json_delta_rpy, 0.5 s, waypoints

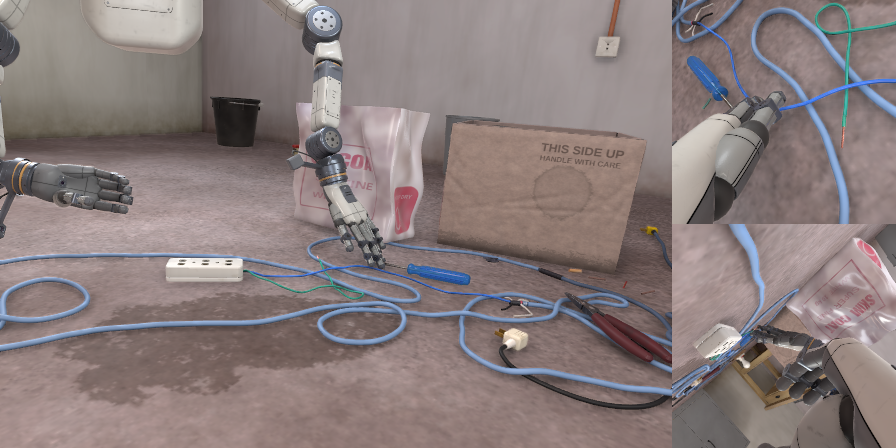R 391 -25 122, 74 67 3, -64 72 -28, 50, tips 15 14 124, 21 79 125, 4 79 125, -12 80 122, -27 82 109. L 341 397 16, -17 -14 -97, -76 -62 22, 30, tips 55 -104 75, 27 -144 97, 4 -154 102, -18 -142 102, -40 -123 85. Camera 1246 157 329, -93 25 -26, 24 97 7

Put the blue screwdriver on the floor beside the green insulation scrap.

{"right": {"position": {"x": 0.0, "y": -0.2, "z": -0.1}, "thumb": {"thumb_x": 0.0, "thumb_y": -0.2, "thumb_z": 0.2}, "index": {"index_x": 0.0, "index_y": 0.2, "index_z": 0.0}, "middle": {"middle_x": 0.0, "middle_y": 0.2, "middle_z": 0.0}, "ring": {"ring_x": 0.0, "ring_y": -0.2, "ring_z": 0.0}}, "left": {"position": {"x": -11.5, "y": -10.0, "z": 16.8}, "rotation": {"roll": -0.4, "pitch": 0.4, "yaw": 0.0}, "thumb": {"thumb_x": 0.1, "thumb_y": -0.4, "thumb_z": 0.3}, "index": {"index_x": -0.1, "index_y": -0.1, "index_z": -0.1}, "middle": {"middle_x": -0.1, "middle_y": 0.0, "middle_z": 0.0}, "ring": {"ring_x": -0.4, "ring_y": -3.1, "ring_z": -4.1}, "little": {"little_x": -0.4, "little_y": 0.5, "little_z": 0.4}}}
